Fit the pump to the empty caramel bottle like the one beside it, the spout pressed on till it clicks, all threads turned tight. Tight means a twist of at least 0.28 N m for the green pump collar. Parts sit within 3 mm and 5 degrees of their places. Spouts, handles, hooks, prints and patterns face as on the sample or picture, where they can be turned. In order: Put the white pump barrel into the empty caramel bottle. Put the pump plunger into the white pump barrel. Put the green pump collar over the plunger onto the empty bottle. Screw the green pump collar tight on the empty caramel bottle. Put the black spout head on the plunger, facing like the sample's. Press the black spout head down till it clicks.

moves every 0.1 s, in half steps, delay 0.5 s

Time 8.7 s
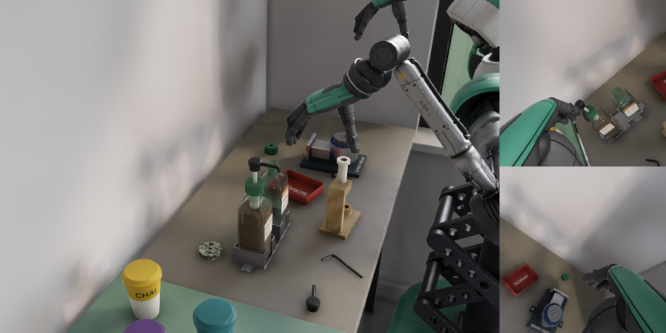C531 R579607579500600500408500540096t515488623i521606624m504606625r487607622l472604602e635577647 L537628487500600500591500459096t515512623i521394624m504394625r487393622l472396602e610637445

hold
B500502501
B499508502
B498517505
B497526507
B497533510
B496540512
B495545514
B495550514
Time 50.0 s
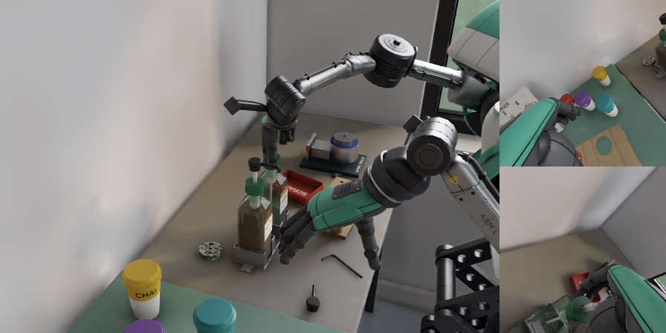C531 R512658521500600500493500600030t515524624i524569625m506570625r490543556l478541551e578612553 L531628403500600500596500472096t515512623i521394624m504394625r487393622l472396602e610637371

R503500501500450500500t500498500i500502500m500502500
R503500501500426500500t500495500i500505500m500505500r500499501l500499501
R500498500498406501500r500499502l501498503
R501498502498398501500t500498500m500502500r500498506l501498505e529494596
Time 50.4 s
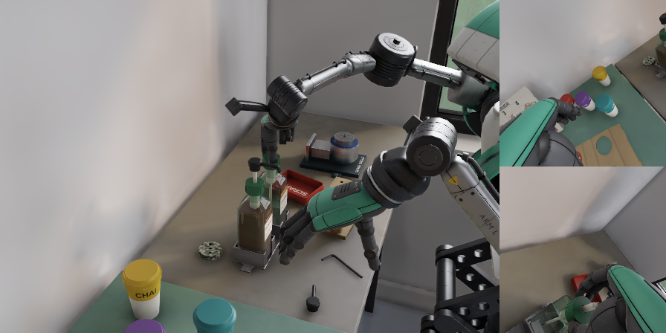C531 R512658521500600500488500599032t515523624i524570625m506571625r490543556l478541551e578611555 L531628403500600500596500472096t515512623i521394624m504394625r487393622l472396602e610637371

R501498502498396501500r500499504l500500504
R503500501500396500500r500497504l500500503e536510589
R502500499500396500500m501500500r500498503
R500500500497396499500r500499503l500500502
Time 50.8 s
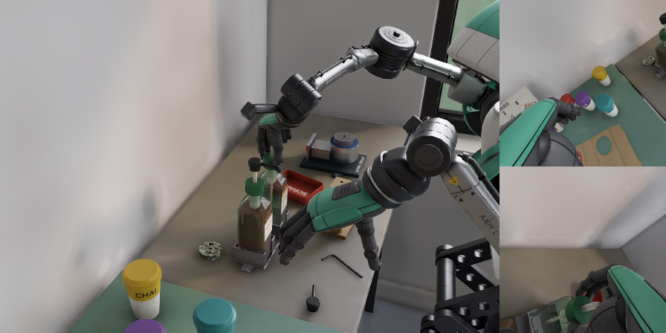C531 R512658521500600500447500585040t515519624i524574625m506575625r490542556l478541552e581609569 L531628403500600500596500472096t515512623i521394624m504394625r487393622l472396602e610637371

R499500503497394499500r500500502e529538560
R499500503497396499500l500500502
R498498501498396501500r500501502
R498502501497396499500
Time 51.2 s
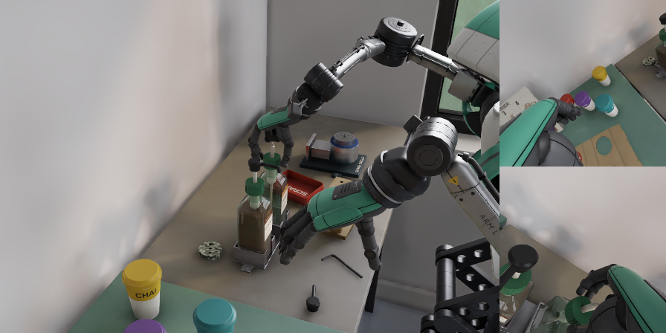C531 R512658521500600500406500535043t515518624i524576625m506576625r490540561l478540556e586610583 L531628403500600500596500472096t515512623i521394624m504394625r487393622l472396602e610637371

R497500502497396499500
R498500501500394500500l501499501
R500500500500396500500
R499500498498410501500e458508431
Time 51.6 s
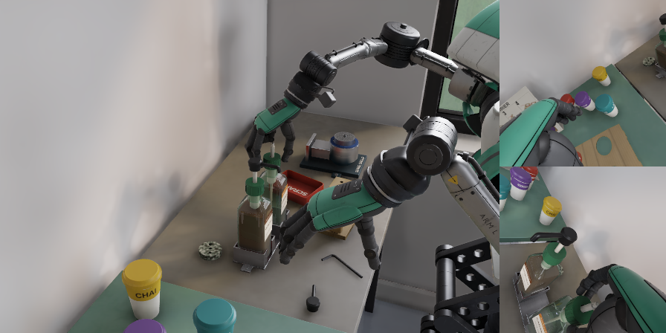C531 R513657521500600500411500454043t515518624i524576625m507576625r490539564l478540558e592620596 L531627403500600500596500472096t515512623i521394624m504394625r487393622l472396602e610637371

R499500498498430501500
R500498500500460500500
hold
hold
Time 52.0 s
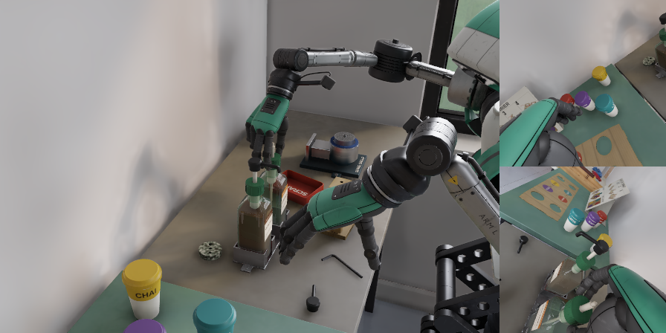C531 R512657522500600500457500410043t515518624i524576625m507576625r490540566l478539559e588627592 L531628403500600500596500472096t515512623i521394624m504394625r487393622l472396602e610637371

R501500502
Rt500503500i500497500m500497500
R500502500500504500500t500505500i500495500m500495500
R500502500500508500500
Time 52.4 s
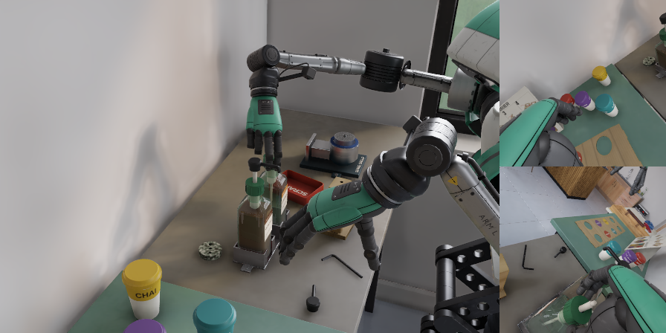C531 R512658521500600499506499400043t515518624i524576625m507576625r490540566l479539560e581628580 L531628403500600500596500472096t515512623i521394624m504394625r487393622l472396602e610637371

R501500502500512500500t500504500i500495500m500495500
R500500500500516500500t499499500i500495500m500495500
R500500500500532500500t499500500i499500500m500499500
R500500500501552502500t501511498i499497499m499496498r500500499l500500499
